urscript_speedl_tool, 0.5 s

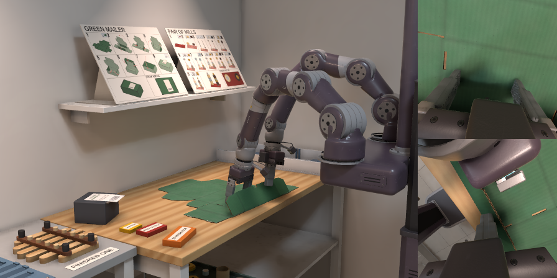R 223 511 1898, -11 98 -14, -55 6 83, 0. L 103 557 1863, -15 98 12, 63 0 78, 94. Base. Camera 574, 0 18 98, 100 0 0

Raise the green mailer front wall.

speedl(in_tool([-0.019, 0.069, -0.051, -0.04, 0.13, 0.66]), a=5) # right
rq_move(255) # right
speedl(in_tool([0.000, 0.001, 0.000, 0.00, 0.00, 0.00]), a=5) # left
rq_move(0) # left
set_base([0.000, 0.000, 0.000])
